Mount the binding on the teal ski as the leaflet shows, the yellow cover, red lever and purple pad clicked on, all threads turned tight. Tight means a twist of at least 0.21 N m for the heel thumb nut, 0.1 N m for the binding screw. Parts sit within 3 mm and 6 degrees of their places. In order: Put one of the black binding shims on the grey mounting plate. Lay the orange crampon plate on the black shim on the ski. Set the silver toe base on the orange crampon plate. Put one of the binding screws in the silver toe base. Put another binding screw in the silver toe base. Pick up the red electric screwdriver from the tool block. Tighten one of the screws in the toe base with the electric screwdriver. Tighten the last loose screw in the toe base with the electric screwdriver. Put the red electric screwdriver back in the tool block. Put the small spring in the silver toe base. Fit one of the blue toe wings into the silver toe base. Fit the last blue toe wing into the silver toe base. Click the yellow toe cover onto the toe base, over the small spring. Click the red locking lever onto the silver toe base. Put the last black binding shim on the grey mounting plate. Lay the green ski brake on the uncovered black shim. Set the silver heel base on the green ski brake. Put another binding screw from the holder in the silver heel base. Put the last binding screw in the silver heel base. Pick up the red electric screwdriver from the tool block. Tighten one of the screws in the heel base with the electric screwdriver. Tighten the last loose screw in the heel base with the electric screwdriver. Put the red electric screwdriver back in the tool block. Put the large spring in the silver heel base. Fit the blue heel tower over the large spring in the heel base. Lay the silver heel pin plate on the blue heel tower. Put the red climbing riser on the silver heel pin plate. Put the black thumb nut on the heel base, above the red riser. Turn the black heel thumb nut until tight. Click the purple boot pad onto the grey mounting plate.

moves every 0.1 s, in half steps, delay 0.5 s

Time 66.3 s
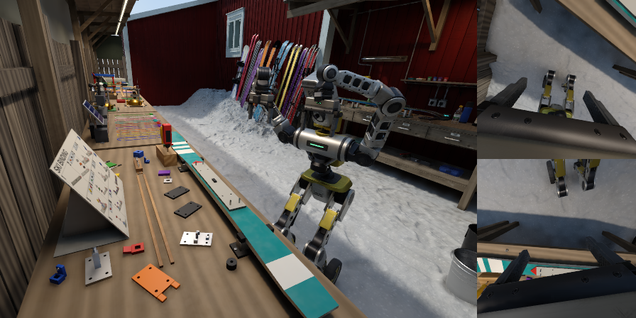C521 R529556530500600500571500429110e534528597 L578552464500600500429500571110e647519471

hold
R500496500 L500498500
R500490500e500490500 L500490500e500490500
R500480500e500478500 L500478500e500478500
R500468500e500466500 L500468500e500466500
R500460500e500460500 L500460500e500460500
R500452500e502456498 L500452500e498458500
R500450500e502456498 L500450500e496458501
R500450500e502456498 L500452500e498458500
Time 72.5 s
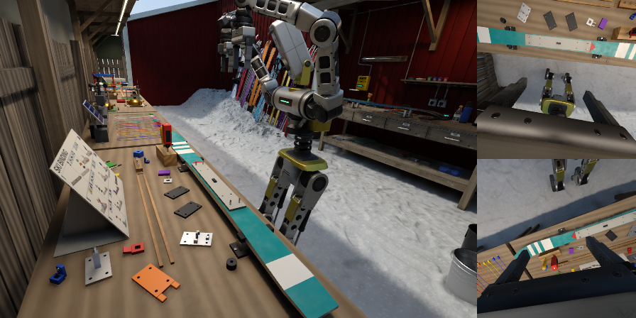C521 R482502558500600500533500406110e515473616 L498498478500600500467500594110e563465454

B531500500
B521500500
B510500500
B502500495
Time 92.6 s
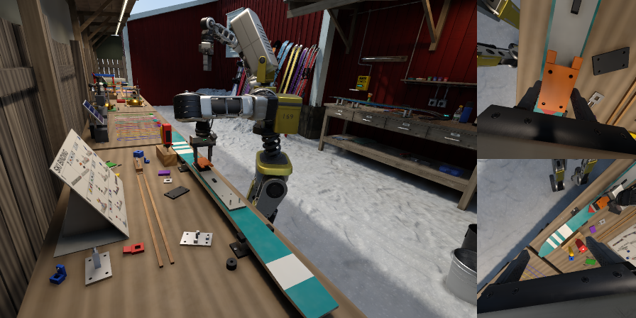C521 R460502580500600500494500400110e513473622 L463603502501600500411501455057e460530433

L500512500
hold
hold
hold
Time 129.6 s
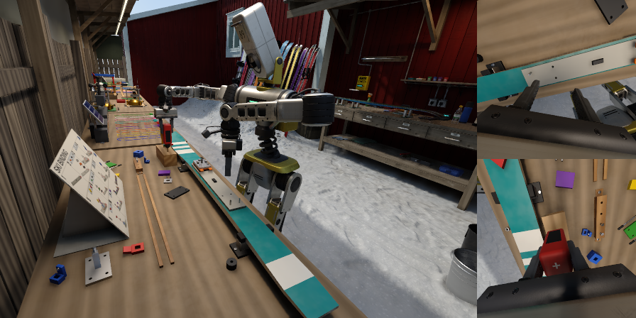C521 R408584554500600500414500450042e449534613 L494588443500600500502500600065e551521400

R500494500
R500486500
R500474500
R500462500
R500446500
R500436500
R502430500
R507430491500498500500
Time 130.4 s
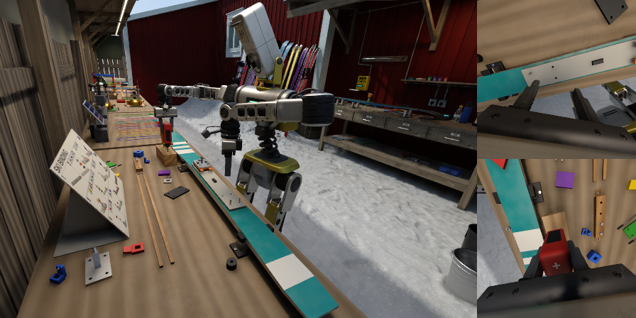C521 R408583554500600500413500450042e449534613 L494588443500600500502500600065e551521400

R533434461500492500500
R563442429500484500500
R585456408500480500500
R590470402500478500500e459452447
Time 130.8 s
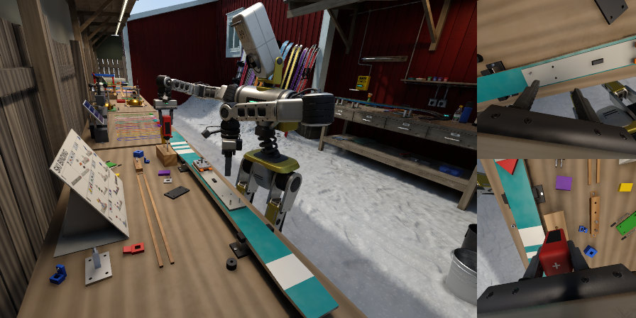C521 R408569554500600500414500450042e447532612 L494587443500600500502500600065e551521400

R592482401500476500500e458444437
R592486401500476498500e458438427
R594492399500476498500e460434412
R592496399500476498500e465434398
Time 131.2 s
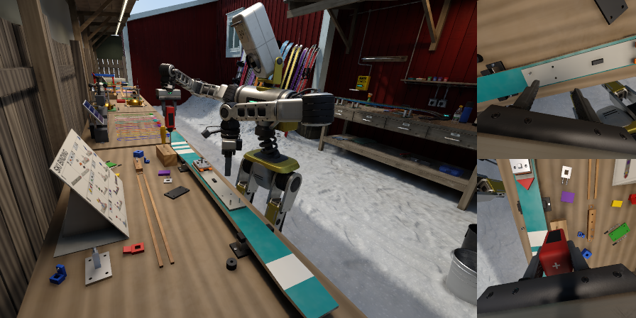C521 R417558544500600500418500443042e443529608 L494588443500600500502500600065e551521400

R590500402500478498500e472440391
R585504408498480498500e482450389
R573508422498484498500e491462400
R557510438500488498500e497472416
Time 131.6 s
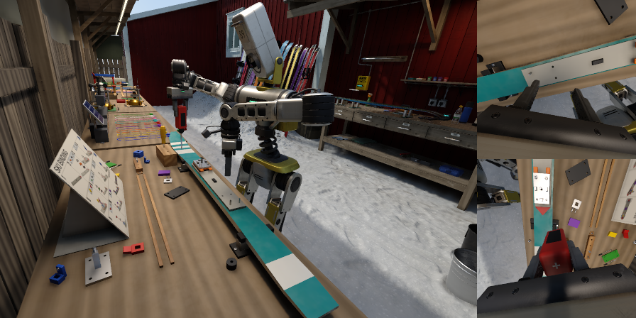C521 R436554523500600500429500430042e434517595 L494587443500600500502501600065e551521400

R537512459
R521510475498496500500
R509506489
hold
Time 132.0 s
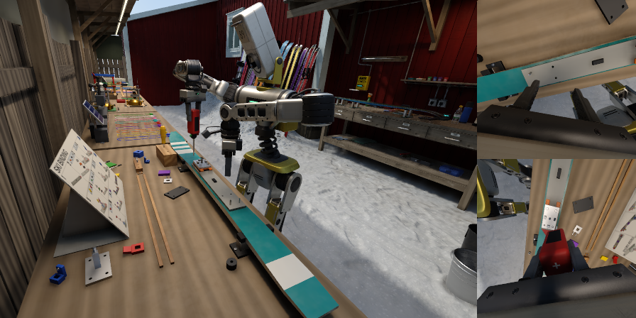C521 R456555501500600501442501419042e428503567 L494588443500600500502500600065e551521400

hold
hold
R502506500
R504514499
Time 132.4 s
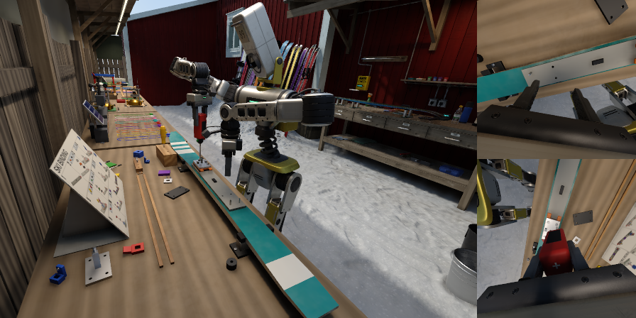C521 R462557495500600500445500417042e427501559 L494588443500600500502500600065e551521400

R504516499
R502514500
R500512500
R500512500
R500514500
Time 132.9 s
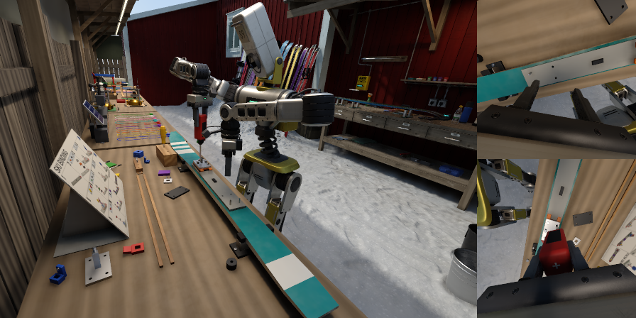C521 R462558495501600500445500417042e427501558 L494588443500600500502500600065e551521400

R500520500
hold
R500522500
R500522500498500498500
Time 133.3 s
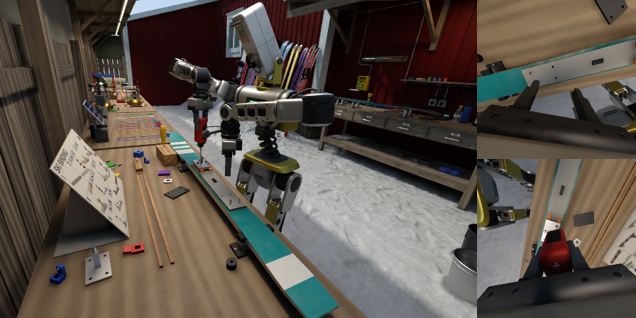C521 R462561495500600500445500417042e427502558 L494587443500600500502500600065e551521400

hold
hold
hold
R500520500
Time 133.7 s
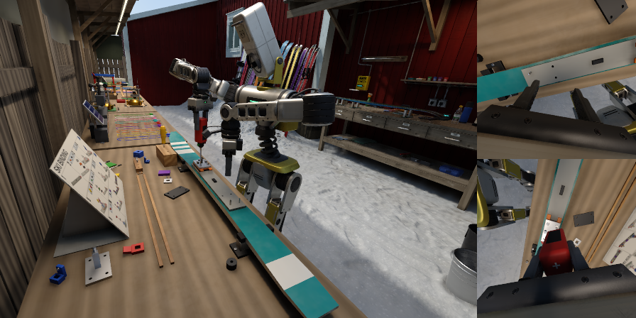C521 R462561495500600501445500417042e427502557 L495588443500600500502500600065e551521400

hold
hold
hold
R500520500
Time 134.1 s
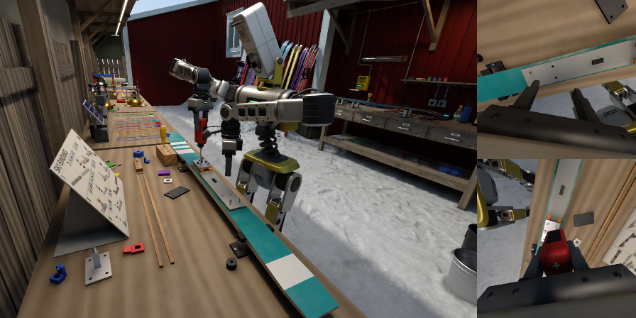C521 R462562495500600500445500417042e427502557 L495588443500600500502500600065e551521400

hold
R500520500
hold
R498520500
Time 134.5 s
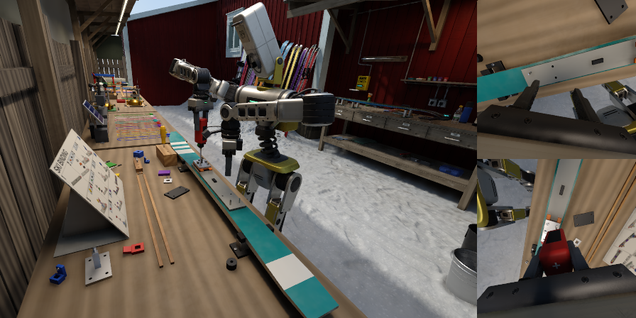C521 R462562495500600500445500417042e427502557 L495587443500600500502500600065e551521400

hold
R500520500
R500520500
R500520500
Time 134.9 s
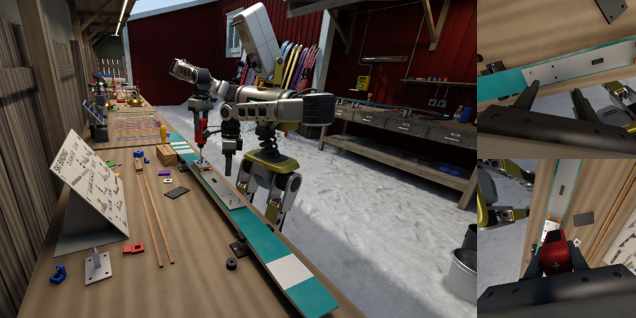C521 R462562495500600500445500417042e427502557 L495587443500600500502500600065e551521400

hold
R500520500
hold
R500520500
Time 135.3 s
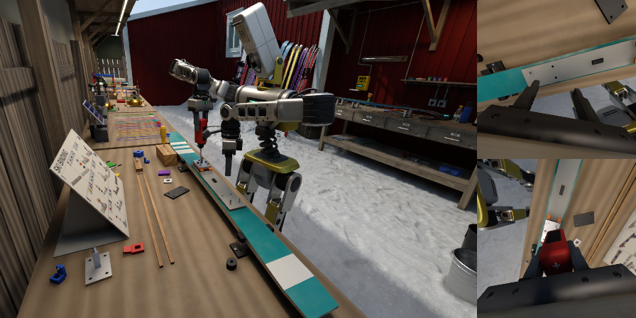C521 R462562495500600500445500417042e426503557 L495587443500600500502500600065e551521400

hold
hold
hold
hold
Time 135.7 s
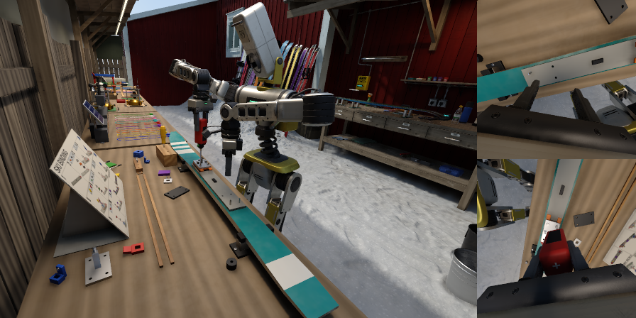C521 R462563495500600500445500417042e426503557 L495587443500600500502500600065e551521400

hold
hold
R500510500
R500504500
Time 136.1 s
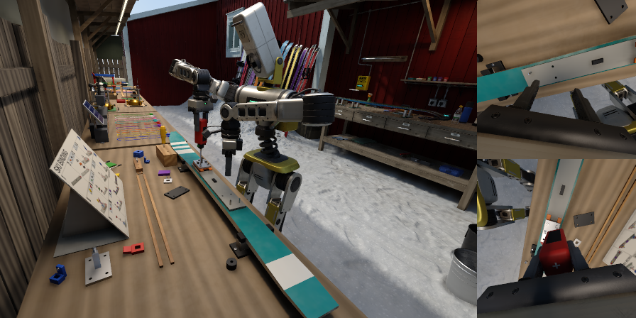C521 R462563495500600500446500416042e426503557 L495587443500600500502500600065e551521400

R500502500500500498500
R500500500500496498500
R500498500
R500494500
R500482500
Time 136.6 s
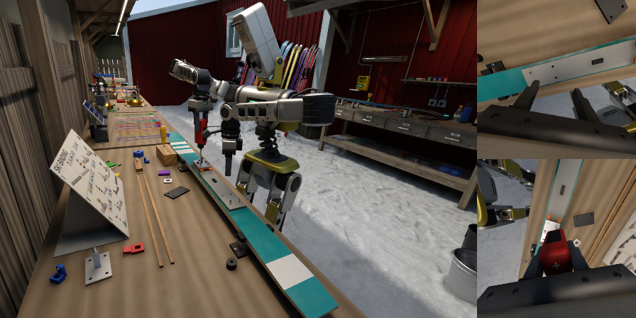C521 R462563495500600500446500416042e426503557 L494588443500600500502500600065e551521400

R504472501
R524468511500502500500e509476507
R539472521500504500500e513472504
R539488521500504500500
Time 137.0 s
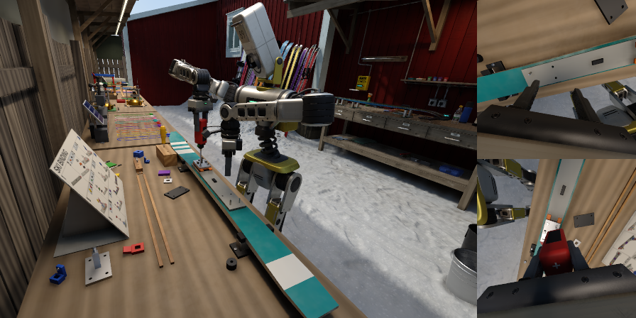C521 R462563495500600500447500415042e426503557 L494587443500600500502500600065e551521400

R528502515
R513506506500502500500
hold
R500498500
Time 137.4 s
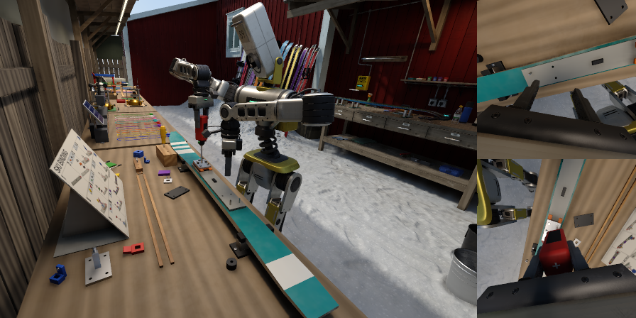C521 R465557496501600500446500416042e428499558 L494587443500600500502500600065e551521400

hold
R500500500
R500508500
R500514500
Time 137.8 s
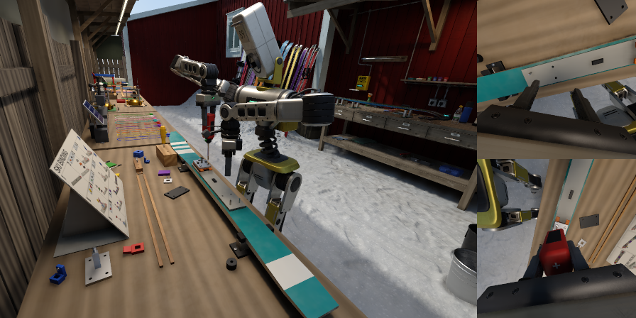C521 R470557499501600500445500416042e428498558 L494587443500600500502500600065e551521400

R500514500
R500514500
R502514500
R500512500
R500514500
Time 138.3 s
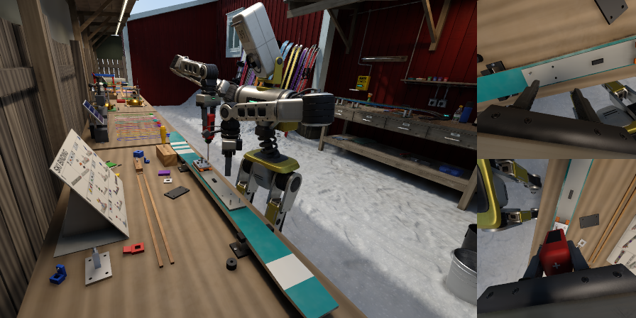C521 R470559499501600500445500417042e428499558 L494587443500600500502500600065e551521400

R500520500
hold
R500522500
hold
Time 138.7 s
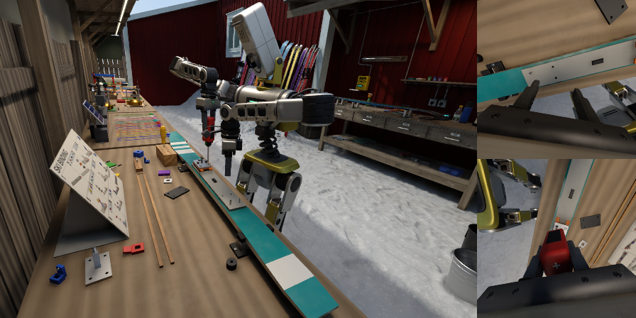C521 R470561499500600500445500417042e428500557 L494587443500600500502500600065e551521400

hold
hold
hold
R500520500
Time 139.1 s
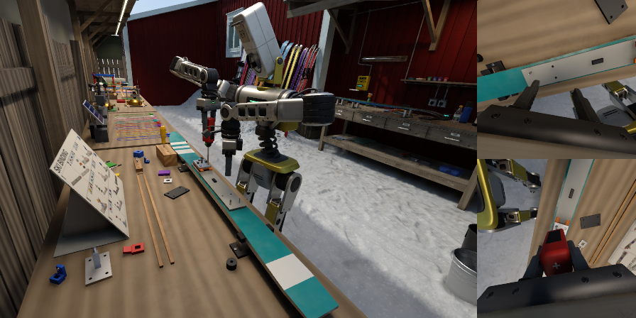C521 R470562499500600500445500417042e428500557 L495587443500600500502500600065e551521400

hold
R500520500
R500520500498500498500
hold
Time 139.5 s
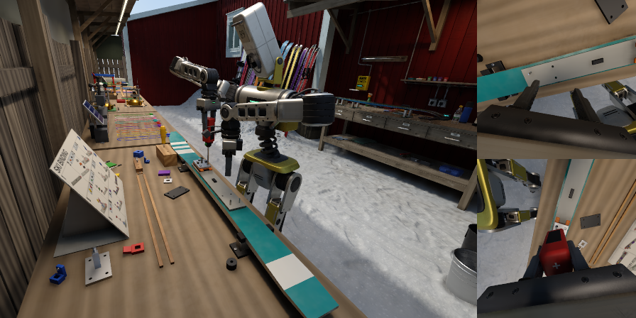C521 R470562499500600500445500417042e428500556 L495588443500600500502500600065e551521400

R498520500
R498520500
hold
R500520500
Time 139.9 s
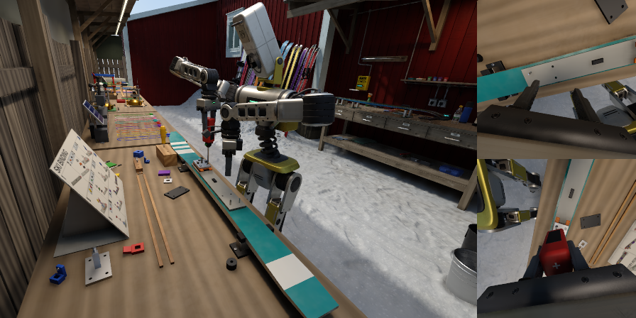C521 R470562499500600500445500417042e428500556 L495587443500600500502500600065e551521400

hold
hold
hold
R500520500
